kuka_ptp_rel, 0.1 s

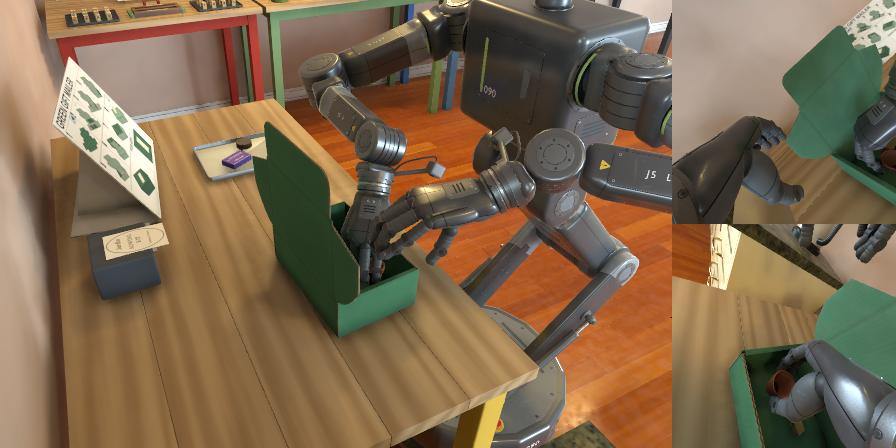R joints 74 15 -89 102 47 -61 44, 418 105 850, 0 0 -100, 64 76 0, 34, tips 15 21 124, 23 69 125, 6 71 125, -10 43 56, -22 42 51. L joints 85 82 -83 133 46 -42 51, 452 248 1009, 37 -14 -92, -86 31 -40, 73, tips 15 -3 124, 21 -91 126, 4 -91 125, -13 -91 122, -27 -92 108. Torso joints 278. Base. Camera 783 714 1463, -35 -73 -59, -90 43 -1

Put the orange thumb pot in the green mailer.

R: PTP_REL {A1 -0.90, A2 -0.07, A3 -0.40, A4 -0.65, A5 -0.93, A6 0.73, A7 -0.09}
R: GRIP(19.6)
L: GRIP(72.7)
